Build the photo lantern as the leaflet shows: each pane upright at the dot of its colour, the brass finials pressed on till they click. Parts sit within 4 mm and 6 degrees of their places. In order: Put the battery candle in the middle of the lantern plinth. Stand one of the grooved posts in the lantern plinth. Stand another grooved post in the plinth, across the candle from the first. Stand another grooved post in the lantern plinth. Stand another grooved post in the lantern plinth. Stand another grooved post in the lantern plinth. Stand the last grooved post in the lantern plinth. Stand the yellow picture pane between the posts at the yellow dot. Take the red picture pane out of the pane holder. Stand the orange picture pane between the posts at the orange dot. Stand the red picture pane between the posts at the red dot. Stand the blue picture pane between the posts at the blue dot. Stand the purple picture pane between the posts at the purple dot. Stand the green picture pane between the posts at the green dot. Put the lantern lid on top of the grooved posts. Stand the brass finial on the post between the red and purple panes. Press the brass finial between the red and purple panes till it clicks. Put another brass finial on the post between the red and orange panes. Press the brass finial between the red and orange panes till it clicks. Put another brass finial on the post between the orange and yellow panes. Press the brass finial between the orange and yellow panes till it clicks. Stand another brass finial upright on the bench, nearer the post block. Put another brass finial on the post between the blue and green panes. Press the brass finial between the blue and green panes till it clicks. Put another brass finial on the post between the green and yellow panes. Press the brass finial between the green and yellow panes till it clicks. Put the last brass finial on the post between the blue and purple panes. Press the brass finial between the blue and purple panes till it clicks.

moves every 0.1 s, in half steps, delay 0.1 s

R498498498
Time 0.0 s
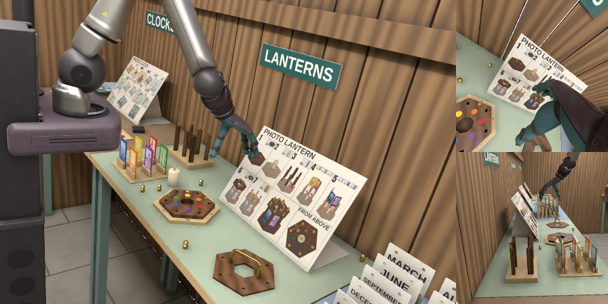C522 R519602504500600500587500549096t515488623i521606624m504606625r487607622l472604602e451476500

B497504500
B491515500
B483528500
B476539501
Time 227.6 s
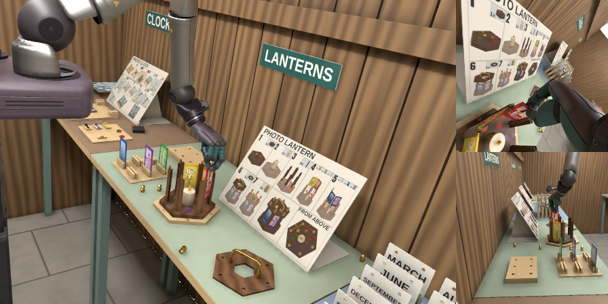C522 R506625513505599484590489457000t514540624i522551625m506552624r490540560l481535560e471491510

R498540498
hold
R500504496
hold
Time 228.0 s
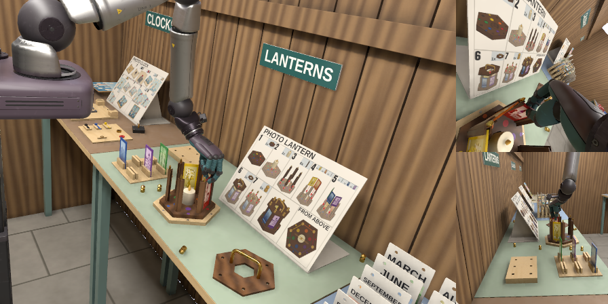C522 R506630513505599484590488457000t514540623i522551625m506552624r490540560l481535560e472496511

hold
hold
Rt504520492i498490495m499491495l500500501
Rt501507498i499496499m500497499l500500501
R500498498t500499500i500501500m500501500l501500500
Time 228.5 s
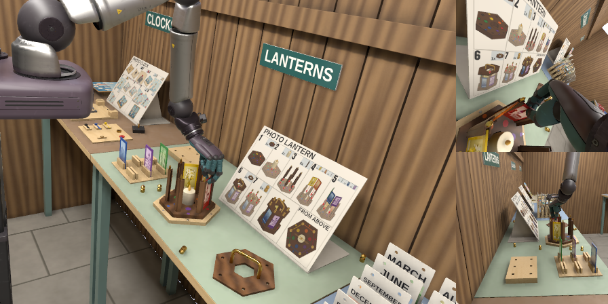C522 R506630513505599484590489457000t514539624i522552625m505552624r490540560l481535560e472496511

Rt500497500i500503500m501503500l501500500
Rt500495500i500505500m500505500
Rt501487500i501517501m500514500r500500502l499502500
Rt501489501i501513500m500512501r500499503l499502499
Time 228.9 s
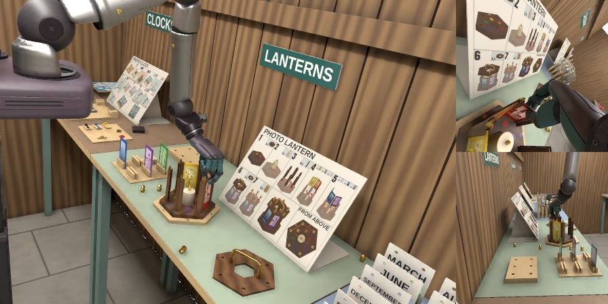C522 R506630513505599484590489457006t514535624i522556626m506557625r490540560l481535560e472496511

R498498498t501493500l499502499
Ri501502499r500500502l500502499
Ri501500500r500500502l500501500
Rr500500502l500501500
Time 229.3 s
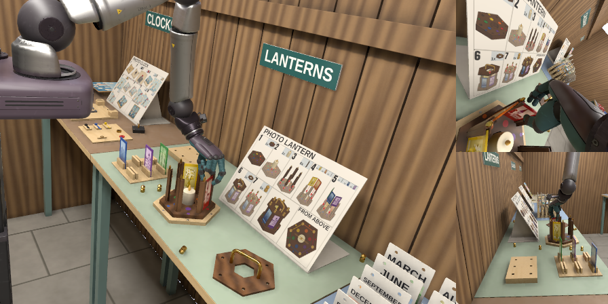C522 R506630513505599484590489457026t515526624i524567626m506567626r490540564l479538559e472496511

Rr500500502l500501501
R500494498
R498472498502498500500r500501501
R494448501502494500500
R475426514502486500500
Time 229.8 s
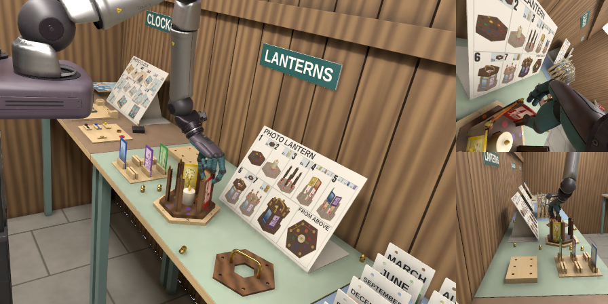C522 R506624513505599485590489459026t515526624i524567626m506567626r491540566l479539560e471492510

R453418532502476500500
R427426553504470500500
R412444564504468502500
R402462571504466502500
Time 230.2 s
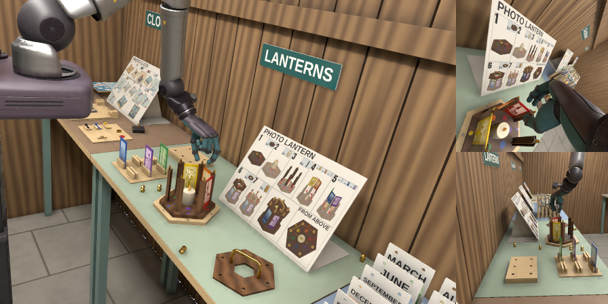C522 R496613521508599488596489473026t515526624i524567626m506567626r491541566l479539560e462480510

R399474576504466502500
R397482576504466502500
R397486576504466502500
R395488576504466502500e463496534
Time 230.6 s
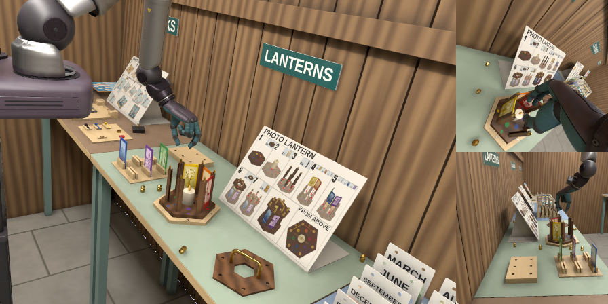C522 R478610535509599491599490493026t515526624i524567626m506567626r491541566l479539560e454476516

R395488576504466502500
R397486576504466502500
R397488576504466502500
R397488576504466502500
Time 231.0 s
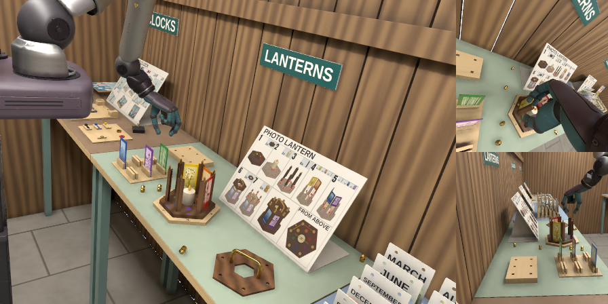C522 R458607550510599496598491515026t515526624i524567626m506567626r491541566l479539560e447476522

R397490576504466504500
R397492576502466504500
R397498576502466504500
R399512576502466504500
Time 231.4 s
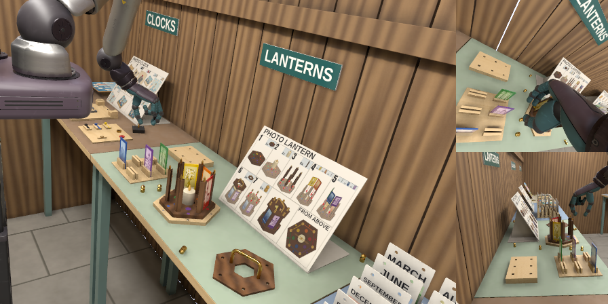C522 R442606563509600499594492533026t515526624i524567626m506567626r491541566l479539560e439476528

R402530571504468504500
R415558562504466504500
R432582548504468504500
R458600528502470504500
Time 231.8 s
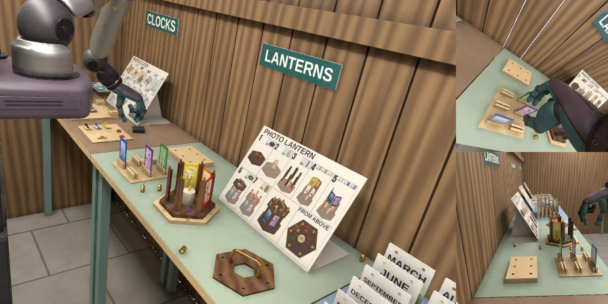C522 R426617575506600502585494552026t515526624i524567626m506567626r491541566l479539560e434486538

R479602512502476502500e504596548
R492590501502484502500
R498572496
R500542496
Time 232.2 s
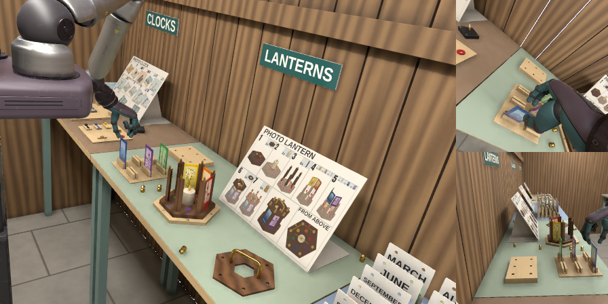C522 R424631577505600503580494560026t515526624i524567626m506567626r491541566l479539560e435501545

hold
hold
R500500496
hold
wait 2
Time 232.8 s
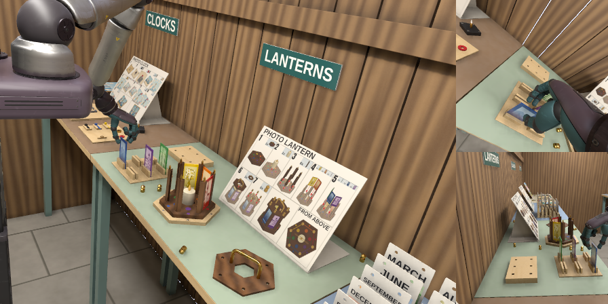C522 R424634576505600504580494560026t515526624i524567626m506567626r491541566l479539560e435503546

R500500496t500504501i500494500m500495500
R502502496
Ri500494500m500494500
Rt500505500i500494500m500494500
Rt500506500i500494500m500494500
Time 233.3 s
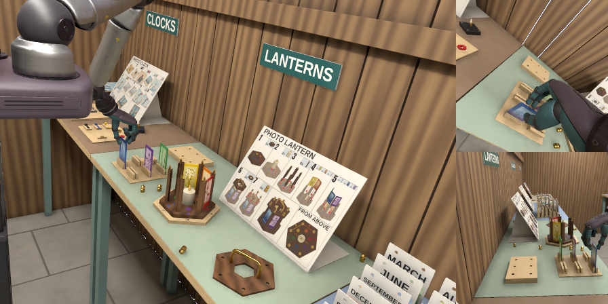C522 R425634576505600504580494560015t515530625i524560626m506561626r491541566l479539560e435504546

Rt500506500i500493500m500494500
R498498496t500506500i500493500m500494500
Rt500506499i500494499m500494499
Rt500506499
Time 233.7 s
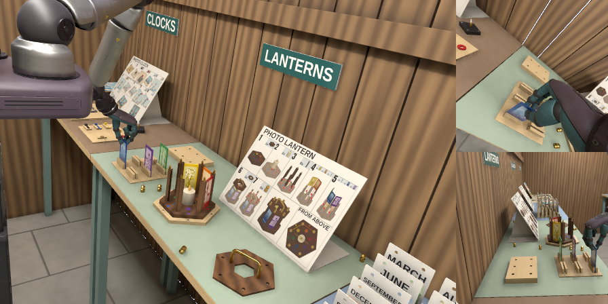C522 R425634576505600503580494560000t515537625i524552626m506553626r491541566l479539560e435504546

Rt500506498i499495498
Rt502517494i497491497m500494497r500500498l500500498
Rt503526488i496486494m499489493r500500497l501500497
Rt503528486i495484493m499487492
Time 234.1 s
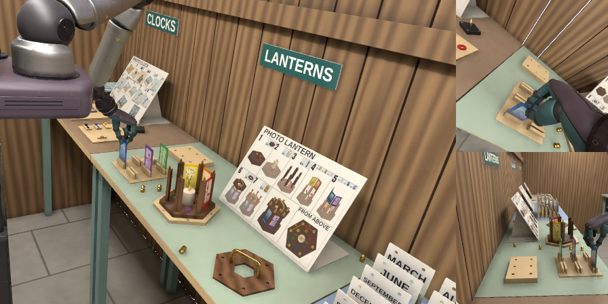C522 R425634576505600504580494560000t515539624i525551626m506552625r491540563l479539558e435504546

Rt503528487r499500497l501500497
Rr499500497
Rl500500497
Ri494488495m499488494l502498502
